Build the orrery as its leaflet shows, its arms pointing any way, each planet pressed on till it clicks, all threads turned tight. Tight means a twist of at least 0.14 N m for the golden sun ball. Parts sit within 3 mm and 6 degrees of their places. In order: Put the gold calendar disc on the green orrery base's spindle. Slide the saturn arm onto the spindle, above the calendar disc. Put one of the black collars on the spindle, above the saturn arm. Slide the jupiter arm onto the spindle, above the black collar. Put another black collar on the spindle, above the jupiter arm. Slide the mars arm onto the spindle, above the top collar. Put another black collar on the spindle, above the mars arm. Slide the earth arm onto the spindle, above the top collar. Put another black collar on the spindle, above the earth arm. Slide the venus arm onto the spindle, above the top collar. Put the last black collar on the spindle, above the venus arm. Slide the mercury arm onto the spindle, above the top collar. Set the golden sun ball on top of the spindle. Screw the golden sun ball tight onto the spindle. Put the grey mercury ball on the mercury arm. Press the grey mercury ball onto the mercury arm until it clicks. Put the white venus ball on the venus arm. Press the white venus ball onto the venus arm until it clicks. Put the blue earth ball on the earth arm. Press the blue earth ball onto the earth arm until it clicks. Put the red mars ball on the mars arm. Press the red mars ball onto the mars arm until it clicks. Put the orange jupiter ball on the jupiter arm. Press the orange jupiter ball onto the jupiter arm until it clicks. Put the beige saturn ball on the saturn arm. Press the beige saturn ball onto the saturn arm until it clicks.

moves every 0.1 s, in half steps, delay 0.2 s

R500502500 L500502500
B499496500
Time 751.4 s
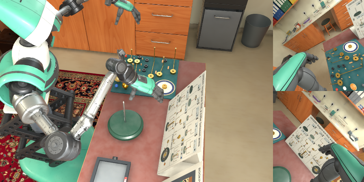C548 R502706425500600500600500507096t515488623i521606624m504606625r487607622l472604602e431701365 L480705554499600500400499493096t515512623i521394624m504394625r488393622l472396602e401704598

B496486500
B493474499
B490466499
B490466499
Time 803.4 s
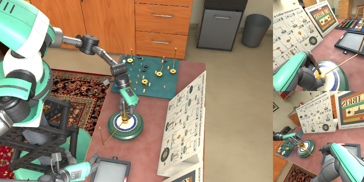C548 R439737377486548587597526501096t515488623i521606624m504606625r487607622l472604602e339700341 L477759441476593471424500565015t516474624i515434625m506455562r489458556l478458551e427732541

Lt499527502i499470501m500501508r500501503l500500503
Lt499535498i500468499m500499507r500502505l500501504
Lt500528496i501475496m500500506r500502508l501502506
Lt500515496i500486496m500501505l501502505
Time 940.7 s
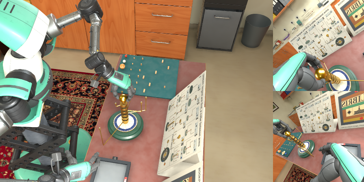C548 R439737377486548587597526501096t515488623i521606624m504606625r487607622l472604602e339699341 L477725440500600500405500531029t515477624i524433625m506433625r490460560l479460554e439672532

L500504500500600500500
L500504500502598501500r500499498l500499498
L501502498500598503500
L500504497500600503500
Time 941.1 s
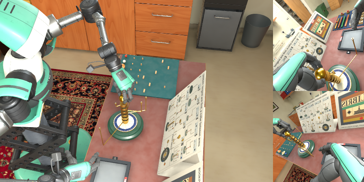C548 R439737377486548587597526501096t515488623i521606624m504606625r487607622l472604602e339699341 L477725440501600501452500588029t515477624i525433626m506433625r490459557l478459552e438681541

L498504499500602503500r500499499
L498504499500602503500e522530433
L500504497500604503500e520506416
L497502497502606501500
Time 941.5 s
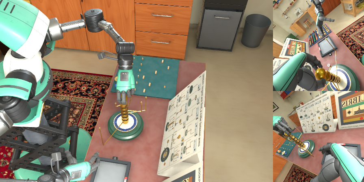C548 R439737377486548586597526501096t515488623i521606624m504606625r487607622l472604602e339699341 L477725440501600500523500597029t516478624i525434625m506434625r490458556l478458551e442691532

L497502497503604503500
L498502496503592503500t498485496r499499500e502478388
L497502497502554501500
L498502499502518501500
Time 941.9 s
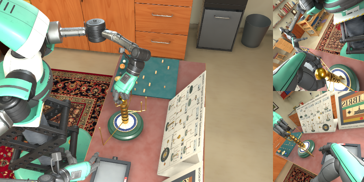C548 R439737377486548586597526501096t515488623i521606624m504606625r487607622l472604602e339699341 L477726440501600499583500556029t517478624i525433626m506434625r490458556l478458551e445689511

L498502499
hold
L498502499502498501500t499490498i499506498m500503499
L500502497502494501500t500498500i500501500m500501500
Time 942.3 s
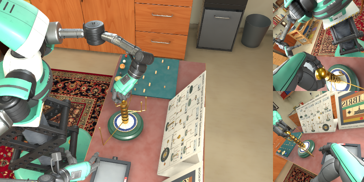C548 R439737377486548586597526501096t515488623i521606624m504606625r487607622l472604602e339699341 L477726440501600499587500550029t516478624i525433626m506434625r490457556l478458551e444689508

L500502497502484501500t500501500i500499500m500499500
L498502499502472501500t500501500i500499500m500499500
L497502500500454500500t500502500i500498500m500498500
L499502502500428500500t500502500i500497500m500497500e496496583
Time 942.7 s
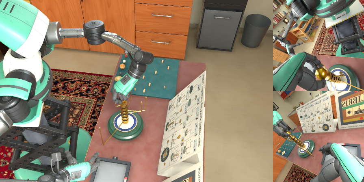C548 R439737377486548587597526501096t515488623i521606624m504606625r487607622l472604602e339699341 L477726439500600499581500559032t516480624i525432626m506433625r490457556l478458551e444689511

L500502503499406502500t500505500i500491500m500492500r500501502l500501501
L500502503497398500500i499493500m500492500r500500504l500500503e481482598
L499500502497396500500t499502500r500501504l500501503
L499500502497398500500t499499500r501503504l501502505
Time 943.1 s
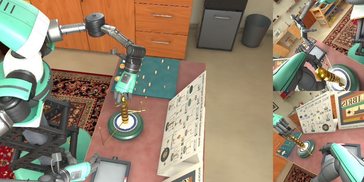C548 R439737377486548587597526501096t515488623i521606624m504606625r487607622l472604602e339699341 L477726440501600501531499595043t516484624i525425626m506426625r490458558l478459552e442688530

L499502502497400500500r501502504l501501503e473438548
L500500503497404500500r500502504l500500503
L500500503497408500500r500500502l500500502
L500502500498408499500r500500502
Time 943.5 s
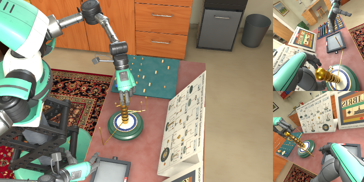C548 R439737377486548587597526501096t515488623i521606624m504606625r487607622l472604602e339699341 L477725440500600500459500591044t515483624i524424626m506424625r490460563l478460557e437676540

L500502500498406499500r500500502l501500501e491436464
L502502501498402499500r500500502l501500501
L502500501500398500500t500499500i500501500l501500501e500452428
L500502500501396498500t500495500i500506500m500504501
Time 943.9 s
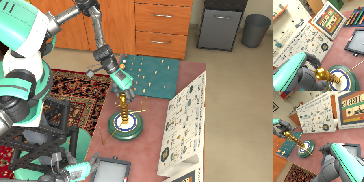C548 R439737377486548587597526501096t515488623i521606624m504606625r487607622l472604602e339699341 L477726440500600499410500544044t515483624i524424626m506424625r490460566l479460558e435664534

L500500500501396498500e502472403
L498500499500396500500t500495500i500506500m500505500
L498502499500396500500t500500499i500506500m500506500
L497502497502396501500t500501500i500506500m500506500e520552416
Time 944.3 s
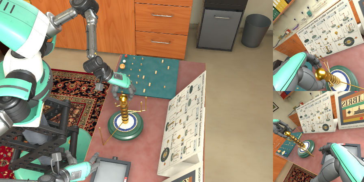C548 R439737377486548587597526501096t515488623i521606624m504606625r487607622l472604602e339699341 L477725440500600498404500470036t515480625i524430626m506428626r490460566l479460559e436659516

L496502499502396501500t500501500i500506500m500505500e528580422
L494504501502424501500t500499500i499502499m500501499
L494504501502472501500t501492499i499504499m500504498r500499499l500500499
L493502499502510501500t501486497i498506498m500507497r500500497l500500497
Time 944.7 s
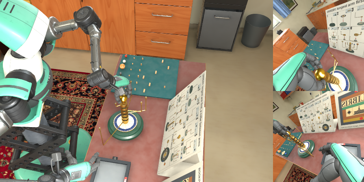C548 R439737377486548587596526501096t515488623i521606624m504606625r487607622l472604602e339699341 L478725440501600499445500416032t515480624i524434626m506431626r490460566l479460559e440670501

L494502501503532503500t501485497i499508498m500508497
L497502500503556503500r500500497
L499500502502582501500t499486497i499511497m499510497r500500497l501500498e498476568
L499502502500600503500t499489498i498509498m500508498r500500497l501499498
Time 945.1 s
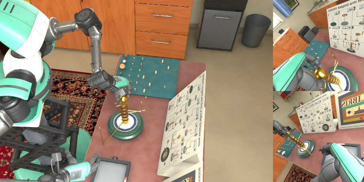C548 R439737377486548587597526501096t515488623i521606624m504606625r487607622l472604602e339699341 L477726440501600500429501430029t516477624i524434626m506432625r490460563l479460556e440669505

L499502502502604501500t499487497m500508497r500500497l500499498
L499502502502604501500t499485497r500500497l500500498
L499502502502604501500i499509497l500500498
L500502503502604501500r500499498l500499498e488528586
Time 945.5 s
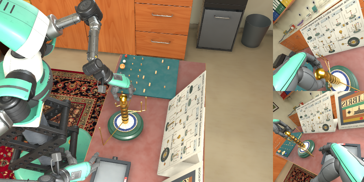C548 R439737377486548587597526501096t515488623i521606624m504606625r487607622l472604602e339699341 L477726440500600499400500497029t516477624i524435626m506433625r491460560l479460554e440669524

L500502503502604501500
L500502503500602500500
L500504503500598500500r499499499l500499499
L502504501500596500500
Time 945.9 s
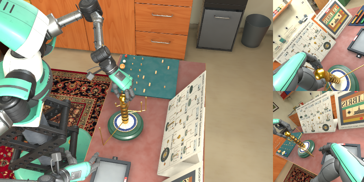C548 R439737377486548587597526501096t515488623i521606624m504606625r487607622l472604602e339699341 L477725440500600500426500567028t516477624i524435625m506432625r491459558l479459552e438676539

L502504501500596500500
L503502500502598501500i498508498r500499499
L503502500500602503500e521538450
L501504498500604503500
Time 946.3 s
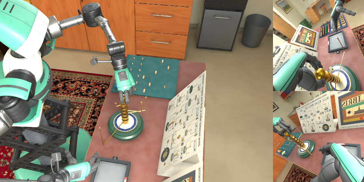C548 R439737377486548587597526501096t515488623i521606624m504606625r487607622l472604602e339699341 L477725440501600501487499599028t516477624i524435625m507433625r490458557l478458551e440687538

L501504498500606503500e520510413
L503502497502606501500
L501502496502606501500t497485496m500507498r500499499
L501502496500590503500e500480396
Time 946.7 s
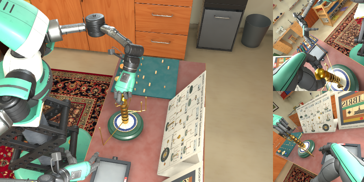C548 R439737377486548586597526501096t515488623i521606624m504606625r487607622l472604602e339699341 L477726440501600500560499580028t517477624i524435625m507433625r490458556l478458551e444691521

L501502496500550503500
hold
hold
Lt495485496
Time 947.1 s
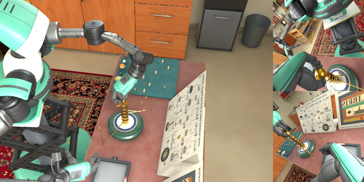C548 R439737377486548586597526501096t515488623i521606624m504606625r487607622l472604602e339699341 L477726440500600500587500550028t517477624i524435625m507433625r490457556l478458551e444688508

Lt497491498i499505499m500504499
L501502496500494500500t500498500i500501500m500501500
L501502496500484500500t500501500i500499500m500499500
L501502496499470502500t500501500i500499500m500498500
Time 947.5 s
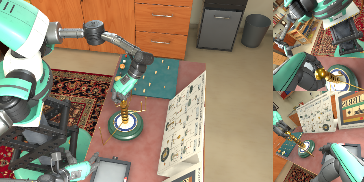C548 R439737377486548587597526501096t515488623i521606624m504606625r487607622l472604602e339699341 L477726440501600500586499551029t517478624i524434626m507433625r490457556l478458551e444688509

L501502498497452500500t500502500i500498500m500497500
L500502500497426500500t500502500i500498500m500497500e495498584
L499502502497406500500t499506500i499490500m500493500r500502502l500501502
L497502503497398500500i499492500r500501504e481480598
